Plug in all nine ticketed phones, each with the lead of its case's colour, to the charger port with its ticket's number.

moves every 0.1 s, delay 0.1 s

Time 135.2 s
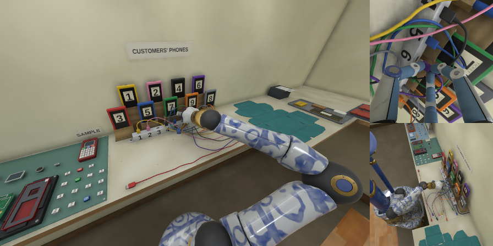C535 R496587393461541582481409537010t500477646i508502646m492502646e585572293 E474535

R500504500
R500505500
R500506500
R500507500
hold
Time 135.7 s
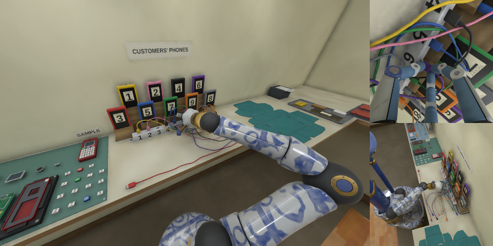C535 R496589393461541582481409536010t500478645i508504646m492504646e585572293 E474535

hold
hold
R500508500
R500511500498500500500
R501510501492500497500
R501507502485500493500t500510496m520486486
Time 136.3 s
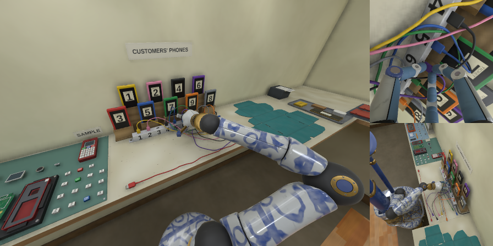C535 R496590393461541582481409536011t500481644i508507647m492507647e585573293 E474535

R499504502482500491500t500504499i481487487
R499504502481500490500e482488521
R499504501484500492500t500501500i480487486m521487486e484491520
hold
R500507501496500498500i480488487
